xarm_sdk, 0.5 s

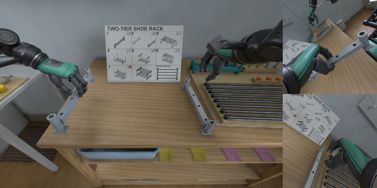R 562 -230 182, 26 0 -97, 97 0 26, 30, tips 15 24 124, 24 69 125, 7 69 125, -10 40 66, -22 39 60. L 530 240 116, 1 -17 -99, 0 99 -17, 18, tips 16 -29 124, 24 -62 125, 6 -62 125, -10 -43 56, -22 -42 51. Base. Head 0 27. Camera 198 0 401, 75 0 -66, 0 -100 0
right.set_servo_cartesian([562.3, -230.4, 181.6, 165.1, 0.1, 90.0])
right.set_gripper_position(264)
right.move_thumb(14.7, 24.2, 124.0)
right.move_index(24.1, 68.8, 125.4)
right.move_middle(6.7, 69.3, 125.5)
right.move_ring(-10.0, 40.0, 66.1)
right.move_little(-21.6, 38.7, 59.8)
left.set_servo_cartesian([529.6, 240.5, 116.4, -170.1, 0.3, -180.0])
left.set_gripper_position(159)
left.move_thumb(15.6, -29.4, 123.9)
left.move_index(23.6, -62.3, 124.8)
left.move_middle(6.2, -62.5, 125.3)
left.move_ring(-10.2, -42.9, 55.9)
left.move_little(-22.0, -41.6, 50.5)
base.move(0.0, 0.0, 0.0)
head.move(0.1, 27.0)

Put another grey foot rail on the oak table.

right.set_servo_cartesian([562.7, -230.5, 181.2, 165.1, 0.0, 90.0])
right.set_gripper_position(265)
right.move_thumb(14.8, 24.2, 124.0)
right.move_index(24.2, 68.9, 125.4)
right.move_middle(6.7, 69.4, 125.5)
right.move_little(-21.3, 38.7, 59.9)
left.set_servo_cartesian([569.8, 238.5, 42.3, -171.6, 1.4, -179.5])
left.set_gripper_position(27)
left.move_thumb(16.4, -39.4, 121.3)
left.move_index(22.5, -57.8, 123.3)
left.move_middle(6.0, -58.3, 123.9)
left.move_ring(-10.6, -42.4, 55.7)
left.move_little(-21.6, -41.6, 50.4)
base.move(0.0, -0.2, 0.0)
